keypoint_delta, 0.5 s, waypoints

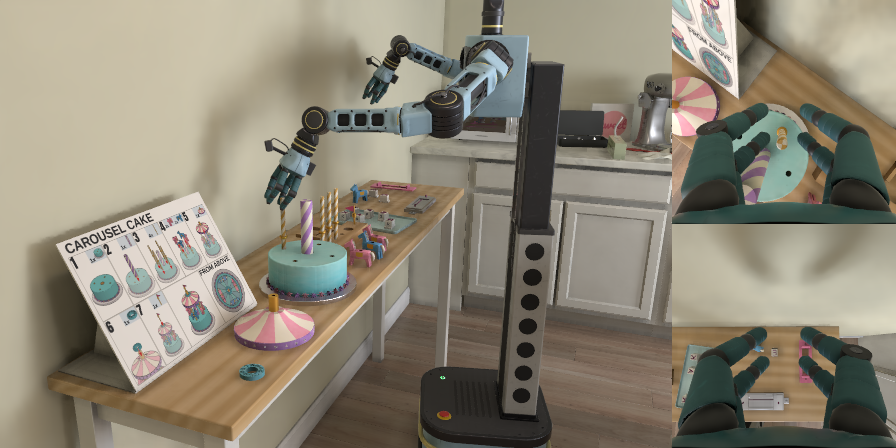R 135 240 2441, -46 86 20, 39 0 92, 34, tips 19 -25 131, 19 25 131, -19 25 131, -19 -25 131. L -152 399 1519, -48 87 -9, -21 -1 98, 32, tips 19 24 131, 19 -24 131, -19 -24 131, -19 24 131. Base. Camera 1483, 0 29 96, 100 0 0

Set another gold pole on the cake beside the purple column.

R500500500498500496502500504t500500500i500500500m500500500r500500500 L511453517505499478492499530t500492498i500511497m500511497r500489497 B500500500
